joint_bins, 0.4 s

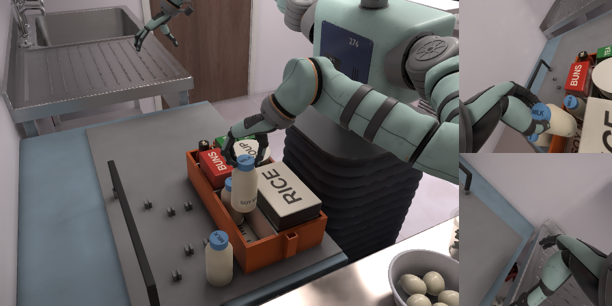R joints 87 112 -85 112 100 -54 47, 461 -459 249, 0 1 -100, 100 -9 0, 81, tips 13 -22 96, 18 101 97, 3 101 98. L joints 63 72 -43 126 94 -83 62, 462 177 232, 0 0 -100, -87 50 0, 29, tips 13 -18 105, 18 -59 105, 3 -59 105. Torso joints 251. Base. Camera 723 665 649, -34 -73 -59, -91 42 0

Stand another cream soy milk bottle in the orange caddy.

128 128 128 128 128 128 128 255 128 128 128 128 128 128 128 128 128 115 124 125 129 109 136 126 43 128 128 128 128 128 128 128 128 128 128 128 128 128
